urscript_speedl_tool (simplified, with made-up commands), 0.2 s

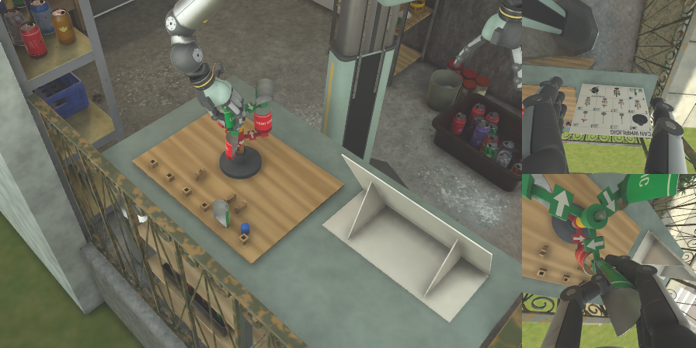R -72 963 1054, 45 89 1, 88 -45 -13, 0, tips 0 2 138, 23 4 146, 0 14 149, -23 5 145. L 551 784 1037, 0 100 0, 70 0 -71, 126, tips 0 76 145, 23 -74 147, 0 -74 147, -23 -74 147. Camera 1232, 0 75 67, 100 0 0

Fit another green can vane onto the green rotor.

right: speedl(in_tool([-0.001, -0.017, 0.033, 0.00, 0.00, 0.00]), a=5)
right: rq_move(255)
right: set_thumb([0.000, 0.000, 0.000])
right: set_index([0.000, 0.000, 0.000])
right: set_middle([0.000, 0.000, 0.000])
right: set_ring([0.000, 0.000, 0.000])
left: speedl(in_tool([0.000, 0.002, 0.001, 0.00, 0.00, 0.00]), a=5)
left: rq_move(0)
left: set_thumb([0.000, 0.000, 0.000])
left: set_index([0.000, 0.000, 0.000])
left: set_middle([0.000, 0.000, 0.000])
left: set_ring([0.000, 0.000, 0.000])
